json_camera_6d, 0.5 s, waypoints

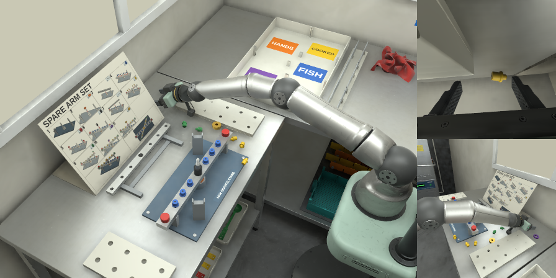R -211 -169 1622, -77 3 64, -47 64 -61, 78. Camera 1089, 0 -68 -73
{"arm": {"position": [-0.211, -0.169, 1.622], "rotation": [0.427, 0.769, 0.477, -0.475, 0.639, -0.605], "gripper": 0.078}}

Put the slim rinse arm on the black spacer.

{"arm": {"position": [-0.228, -0.167, 1.634], "rotation": [0.420, 0.767, 0.485, -0.474, 0.642, -0.603], "gripper": 0.078}}
